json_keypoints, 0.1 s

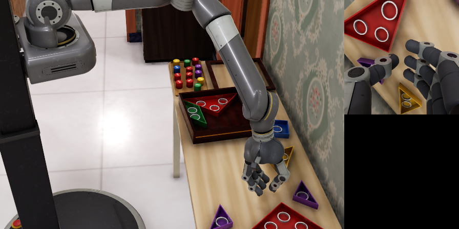R 559 -441 776, 12 -15 -98, -63 75 -20, 9, tips 0 -17 176, 30 15 178, 0 15 178, -30 15 178. Base. Camera -97 -1288 1814, 30 74 -60, 93 -38 0
{"arm": {"points": [544.5, -422.6, 893.2, 568.2, -451.6, 778.3, 550.3, -430.1, 772.8], "thumb": [0.0, -17.0, 175.9], "index": [30.3, 15.0, 177.9], "middle": [0.0, 14.9, 177.8], "ring": [-30.3, 14.9, 177.7]}, "base": [0.0, 0.0, 0.000]}

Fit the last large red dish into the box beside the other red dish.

{"arm": {"points": [540.9, -455.3, 887.8, 557.5, -490.2, 773.3, 545.3, -465.4, 767.5], "thumb": [0.0, -16.7, 175.3], "index": [30.3, 15.1, 177.8], "middle": [0.0, 15.0, 177.8], "ring": [-30.3, 15.0, 177.7]}}
